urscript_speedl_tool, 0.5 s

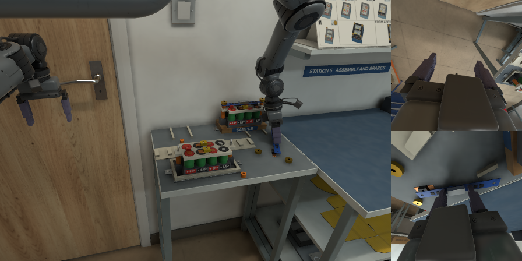R 336 482 809, 24 96 -11, 21 6 98, 52. L -437 334 641, 0 100 0, 95 0 30, 94. Base. Camera 507, 1 49 87, 100 -2 0

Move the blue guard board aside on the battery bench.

speedl(in_tool([-0.004, -0.001, -0.007, -0.01, 0.00, -0.02]), a=5) # right
rq_move(255) # right
speedl(in_tool([0.000, 0.000, 0.000, 0.00, 0.00, 0.00]), a=5) # left
rq_move(0) # left
set_base([0.000, 0.000, 0.000])
